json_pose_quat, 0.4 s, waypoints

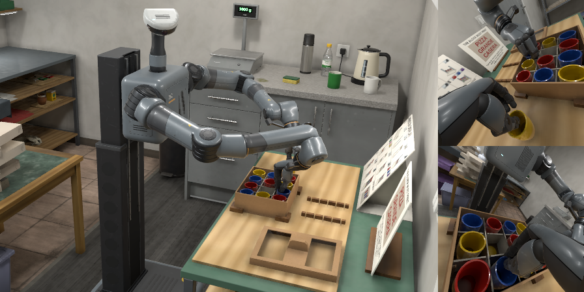R 570 -105 77, -11 1 -99, -75 65 9, 0, tips 16 36 124, 24 51 125, 6 51 124, -14 43 56. L 579 104 79, -2 -7 -100, -70 71 -3, 17, tips 17 -29 123, 25 -62 125, 6 -64 124, -13 -41 67. Base. Camera 824 -1721 878, -27 89 -37, 95 31 5
{"right": {"position": [0.570, -0.105, 0.077], "rotation": [0.047, 0.415, -0.908, -0.029], "gripper": 0.000, "thumb": [0.016, 0.036, 0.124], "index": [0.024, 0.051, 0.125], "middle": [0.006, 0.051, 0.124], "ring": [-0.014, 0.043, 0.056]}, "left": {"position": [0.579, 0.104, 0.079], "rotation": [0.023, 0.377, -0.926, 0.026], "gripper": 0.017, "thumb": [0.017, -0.029, 0.123], "index": [0.025, -0.062, 0.125], "middle": [0.006, -0.064, 0.124], "ring": [-0.013, -0.041, 0.067]}, "base": [0.000, 0.000, 0.000]}

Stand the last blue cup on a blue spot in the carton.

{"right": {"position": [0.569, -0.105, 0.090], "rotation": [0.043, 0.411, -0.910, -0.027], "gripper": 0.020, "thumb": [0.016, 0.024, 0.123], "index": [0.026, 0.070, 0.124], "middle": [0.006, 0.066, 0.124], "ring": [-0.014, 0.042, 0.061]}, "left": {"position": [0.579, 0.104, 0.071], "rotation": [0.021, 0.378, -0.925, 0.029], "gripper": 0.003, "thumb": [0.017, -0.037, 0.124], "index": [0.025, -0.054, 0.125], "middle": [0.006, -0.055, 0.125]}}
